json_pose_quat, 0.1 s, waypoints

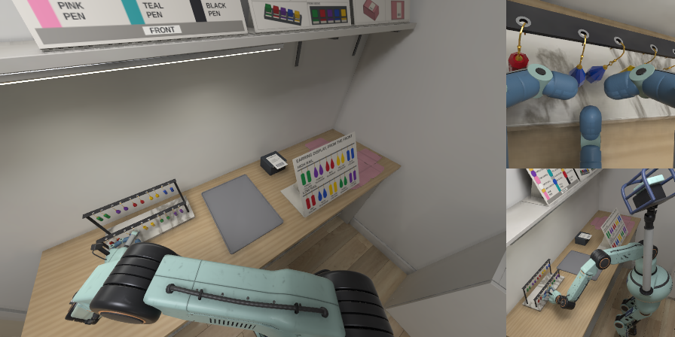R 553 418 58, 87 -34 -37, -38 -92 -5, 23, tips 0 -20 133, 17 10 133, -16 9 132. Base. Camera 42 167 739, 61 -38 -70, -53 -85 0
{"arm": {"position": [0.553, 0.418, 0.058], "rotation": [0.088, 0.809, -0.176, 0.554], "gripper": 0.023, "thumb": [0.000, -0.020, 0.133], "index": [0.017, 0.010, 0.133], "middle": [-0.016, 0.009, 0.132]}, "base": [0.000, 0.000, 0.000]}

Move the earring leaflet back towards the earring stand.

{"arm": {"position": [0.529, 0.426, 0.066], "rotation": [0.088, 0.809, -0.174, 0.554], "gripper": 0.024, "thumb": [0.000, -0.019, 0.133], "index": [0.018, 0.010, 0.133], "middle": [-0.017, 0.010, 0.132]}}
